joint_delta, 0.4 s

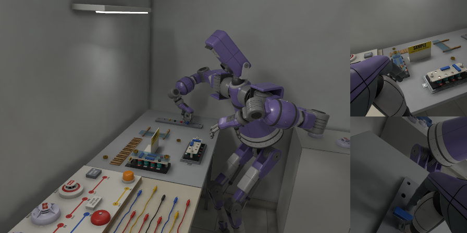R joints 117 107 -112 121 109 -91 -127, 184 -391 850, 0 0 -100, -74 68 0, 11, tips 15 28 125, 15 65 126, 6 43 74, -10 40 66. L joints 115 96 -73 115 129 -73 -13, 361 297 1063, -27 -32 -91, -76 64 0, 96, tips 15 12 123, 21 -106 124, 4 -106 125, -13 -107 122. Torso joints 399. Base. Camera 1111 1274 1582, -42 -84 -35, -90 43 5

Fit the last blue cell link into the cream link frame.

R502497490497496507497497t500504500i500496500m500500500r500500500 L498500498500499502499500 T501 B500500500
